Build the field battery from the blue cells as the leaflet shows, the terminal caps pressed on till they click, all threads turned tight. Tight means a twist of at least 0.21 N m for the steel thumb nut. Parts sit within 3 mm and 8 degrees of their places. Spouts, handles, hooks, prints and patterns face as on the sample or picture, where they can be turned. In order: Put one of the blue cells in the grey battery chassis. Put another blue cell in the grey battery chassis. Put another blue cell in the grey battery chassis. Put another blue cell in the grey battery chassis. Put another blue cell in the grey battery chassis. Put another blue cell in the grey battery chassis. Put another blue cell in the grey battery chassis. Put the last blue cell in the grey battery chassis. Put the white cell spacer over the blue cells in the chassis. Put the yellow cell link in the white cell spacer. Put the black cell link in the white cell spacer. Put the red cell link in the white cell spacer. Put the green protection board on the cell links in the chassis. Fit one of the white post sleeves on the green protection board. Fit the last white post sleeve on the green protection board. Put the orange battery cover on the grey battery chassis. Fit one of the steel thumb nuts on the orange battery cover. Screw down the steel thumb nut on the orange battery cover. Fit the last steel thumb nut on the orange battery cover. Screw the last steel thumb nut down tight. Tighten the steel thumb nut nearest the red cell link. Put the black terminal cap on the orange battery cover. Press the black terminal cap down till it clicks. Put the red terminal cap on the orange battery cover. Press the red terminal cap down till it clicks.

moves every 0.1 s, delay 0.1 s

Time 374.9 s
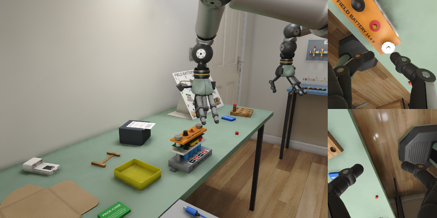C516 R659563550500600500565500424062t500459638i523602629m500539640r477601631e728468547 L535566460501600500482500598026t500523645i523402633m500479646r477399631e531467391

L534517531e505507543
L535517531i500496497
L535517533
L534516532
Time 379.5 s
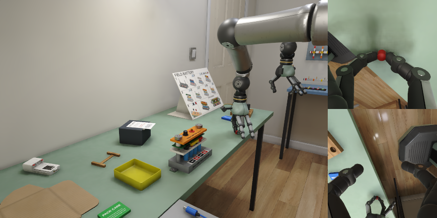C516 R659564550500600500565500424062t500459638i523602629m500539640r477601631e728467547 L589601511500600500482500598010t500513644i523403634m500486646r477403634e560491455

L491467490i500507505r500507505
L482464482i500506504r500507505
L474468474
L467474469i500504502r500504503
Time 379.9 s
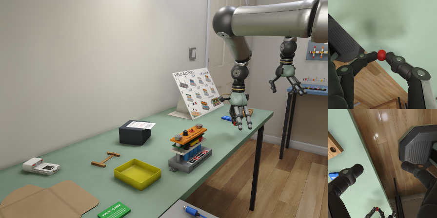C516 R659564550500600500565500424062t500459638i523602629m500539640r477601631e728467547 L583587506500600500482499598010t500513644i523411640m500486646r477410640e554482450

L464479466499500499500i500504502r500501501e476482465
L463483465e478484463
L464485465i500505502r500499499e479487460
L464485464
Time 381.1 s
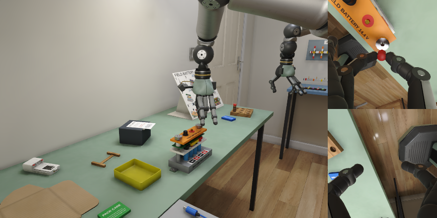C516 R659563550500600500565500424062t500459638i523602629m500539640r477601631e728468547 L536567463501600500482500598010t500513644i523422645m500486646r477416643e531467395

L478506478
L488508488
L496504496
hold
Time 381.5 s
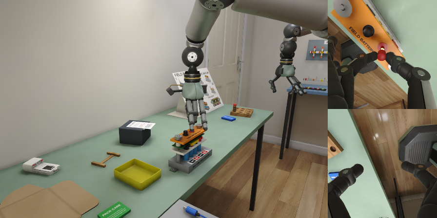C516 R659563550500600500565500424062t500459638i523602629m500539640r477601631e728468547 L526569453501600500482500598010t500513644i523422645m500486646r477416643e531469385

hold
hold
hold
hold
hold
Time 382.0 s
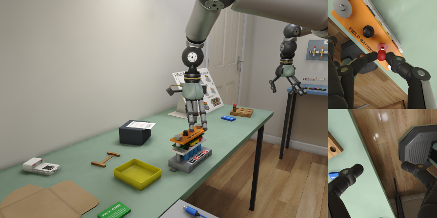C516 R659563550500600500565500424062t500459638i523602629m500539640r477601631e728468547 L525569453500600500482501598010t500513644i523422645m500486646r477416643e531469386

L502500500
hold
L501499499
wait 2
L501502499
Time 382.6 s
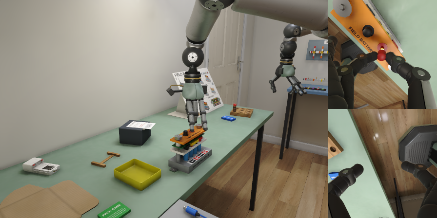C516 R659563550500600500565500424062t500459638i523602629m500539640r477601631e728468547 L526569453500600499482501598010t500513644i523422645m500486646r477416643e531469386

L501504500
L500504500
L500504500
L501504499
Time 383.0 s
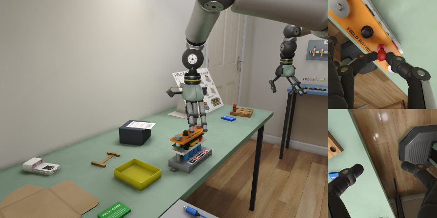C516 R659563550500600500565500424062t500459638i523602629m500539640r477601631e728468547 L526570454500600499482501598010t500513644i523422645m500486646r477416643e530470386

L501504499
L501504499
L500505499
L500505499
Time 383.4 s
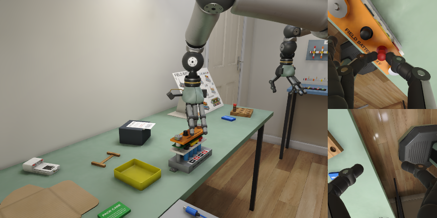C516 R659563550500600500565500424062t500459638i523602629m500539640r477601631e728468547 L526573454500600499482501598010t500513644i523422645m500486646r477416643e530471387

L501504499
L501502499
hold
hold
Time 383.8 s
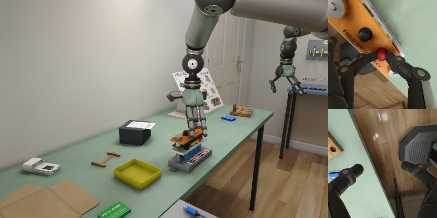C516 R659563550500600500565500424062t500459638i523602629m500539640r477601631e728468547 L526575454500600499482501598010t500514644i523422645m500486646r477416643e530472387

Lt500493497m500512496r500496498
Lt500498499m500504499r500499499
Lt500501500m500499500r500501500
Lr500501501
Lt500501500
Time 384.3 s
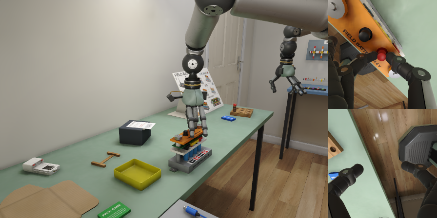C516 R659563550500600500565500424062t500459638i523602629m500539640r477601631e728468547 L526575454500600499482501598012t500515645i523422645m500485646r477415643e530472387

Lt500501500m500499500
Lt500503500i500496498r500498499
Lm500498500r500497498
Li500496498m500499500
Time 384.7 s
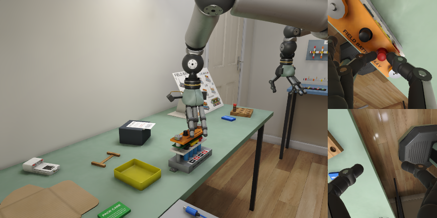C516 R659563550500600500565500424062t500459638i523602629m500539640r477601631e728468547 L526575453500600499482501598015t500516645i523422645m500483646r477415642e530472387

L500496499t500502500i500488493r500493495
L500493499i500484490r500488491
L501492500i500484490
L501493499i500489492r500492494
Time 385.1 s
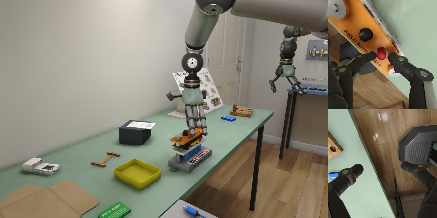C516 R659563550500600500565500424062t500459638i523602629m500539640r477601631e728468547 L525573453500600500482500598018t500518645i523411639m500482646r477411640e530471386

L500495499i500493494r500494496
hold
Li500497498r500496497
Li500498498r500494494
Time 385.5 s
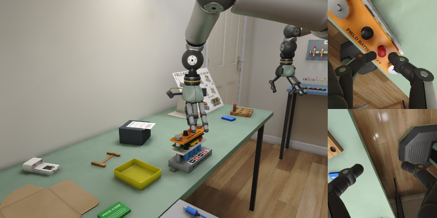C516 R659563550500600500565500424062t500459638i523602629m500539640r477601631e728468547 L525571453500600500482501598019t500519645i523402633m500482646r477404635e530471386

L501499499t500498500i500496496m500501500
L501498499t500495500i500497497m500504500r500496496
L501496499
Lt500495500m500504500
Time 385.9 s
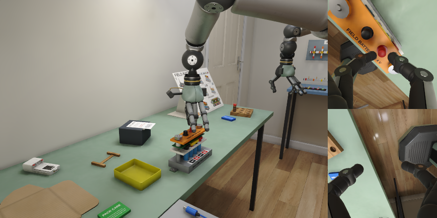C516 R659563550500600500565500424062t500459638i523602629m500539640r477601631e728468547 L525571453500600499482501598017t500518645i523399630m500483646r477399630e530471386

Lt500495500m500504500
Lt500495500m500504500
Lt500495500m500504500
L501500499t500495500m500504500
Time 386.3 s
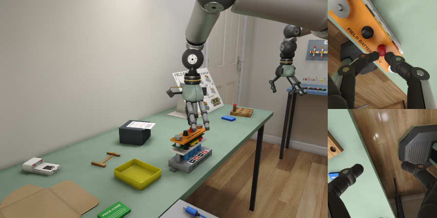C516 R659563550500600500565500424062t500459638i523602629m500539640r477601631e728468547 L526571453500600500482501598006t500512645i523398629m500488646r477398629e530470386

Lt500495500m500504500
L501501499m500505500
L501503499m500505500
L500503499t500493497i500501501m500511495r500501502
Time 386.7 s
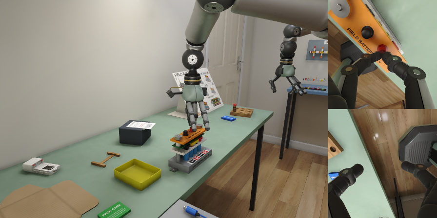C516 R659563550500600500565500424062t500459638i523602629m500539640r477601631e728468547 L526571453500600499482501598000t500507645i523398629m500492647r477398629e530470386

L500503499t500489495i500506505m500516492r500505504
L500505499t500494497m500509496r500506505
L500506499i500506505r500506505
hold
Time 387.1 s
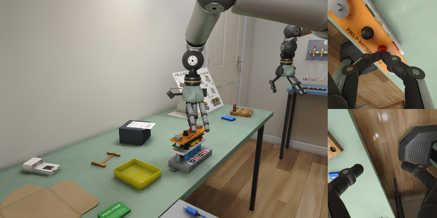C516 R659563550500600500565500424062t500459638i523602629m500539640r477601631e728468547 L526572453500600500482500598000t500507645i523402633m500492647r477401632e530471386

hold
L500503500t500495498
L500500500t500499499i500498499m500505498r500499499
L500498500t500508500i500495496m500496499r500495496
